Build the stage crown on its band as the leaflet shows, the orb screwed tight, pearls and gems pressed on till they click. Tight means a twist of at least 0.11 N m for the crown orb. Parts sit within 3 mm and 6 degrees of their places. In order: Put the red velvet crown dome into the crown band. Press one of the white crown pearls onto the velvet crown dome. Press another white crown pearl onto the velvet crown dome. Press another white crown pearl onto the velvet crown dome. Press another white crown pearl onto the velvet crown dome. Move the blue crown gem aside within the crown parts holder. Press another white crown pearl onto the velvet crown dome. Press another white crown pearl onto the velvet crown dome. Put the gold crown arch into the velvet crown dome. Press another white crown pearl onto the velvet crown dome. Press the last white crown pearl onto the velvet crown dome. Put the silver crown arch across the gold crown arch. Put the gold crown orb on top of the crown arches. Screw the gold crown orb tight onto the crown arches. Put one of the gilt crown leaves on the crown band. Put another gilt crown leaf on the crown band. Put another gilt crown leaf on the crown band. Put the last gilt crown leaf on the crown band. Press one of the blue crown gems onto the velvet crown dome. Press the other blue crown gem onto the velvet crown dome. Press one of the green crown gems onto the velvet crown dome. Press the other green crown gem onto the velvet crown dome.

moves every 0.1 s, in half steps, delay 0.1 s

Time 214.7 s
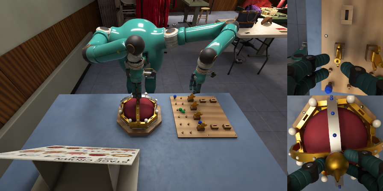C544 R494607368500600499488499401023t500480645i512520647m488521646e435575406 L574629396500599511499511401015t500516645i512484646m488484646e621561448

R500504500500588500500
R500502500500588500500
R502502499500590500500
R502504499500590500500
R500504500502588499500
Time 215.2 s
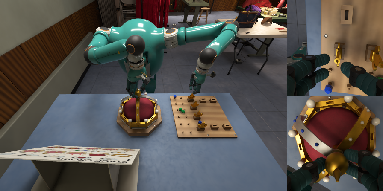C544 R495607368500600499418500442023t500480645i512520647m488521646e436577406 L574629396500599511499511401015t500516645i512484646m488484646e621561447

R500504500502588499500
R500504500500582500500
R500502500500572500500
R500502500500548500500
R501502502500522500500
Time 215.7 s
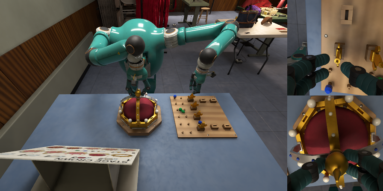C544 R495607367501600499401501512024t500480645i512520647m488520646e438579406 L574629396500599511499511401015t500516645i512484646m488484646e621561447

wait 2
Rt500507498i500494498m500494498
Rt500502500i500498500m500498500
Rt500499500i500501500m500501500
Rt500498500i500502500m500502500
Rt500497500i500504500m500504500
R500502500t500497500
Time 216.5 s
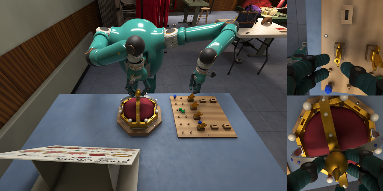C544 R495607367501600499402501518027t500478646i512522647m488522647e438579406 L574629396500599511499511401015t500516645i512484646m488484646e621561448

Rm500502500
Rt500498500m500501500
R500500500500494500500e494488501
R500498500500470500500e487474501
R500498500500442500500e483458501
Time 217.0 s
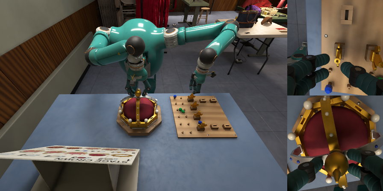C544 R495607367501600499401501513033t500474646i512525647m488525647e437579406 L574629396500599511499511401015t500516645i512484646m488484646e621560448

R500498500500418500500e479446503
R501498502500402500500e483440506
R499496503500396500500
R498496501500394500500
R498502501501394502500
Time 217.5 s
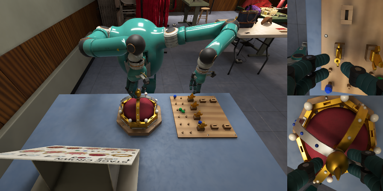C544 R495606368500600499424500435033t500474646i512525647m488525647e433567407 L574629396500599511499511401015t500516645i512484646m488484646e621560447

R498500501500394500500e497498499
R498500501500394500500
R497498499500394500500
R498500501501394502500
R498502501499394503500e495486503
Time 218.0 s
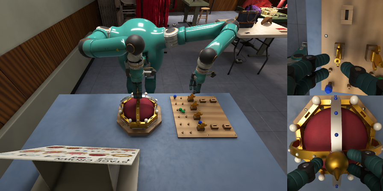C544 R494606368500600499514499401033t500474646i512525647m488525647e433567407 L574629396500599511499511401015t500516645i512484646m488484646e621560447

R499500498498394501500
R497498499500394500500e496492500
R499502498501394502500
R499500498501394502500
R499498498500394500500e498496501
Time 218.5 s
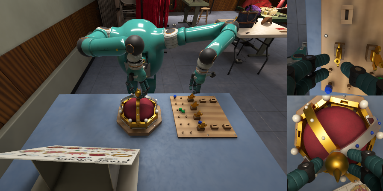C544 R494607368500600498591499458033t500474646i512525647m488525647e432566407 L574629396500599511499511401015t500516645i512484646m488484646e621561447

R499502498500392500500
R501500497498392501500
R502502499501394502500
R502498499501394502500
R502500499498394501500
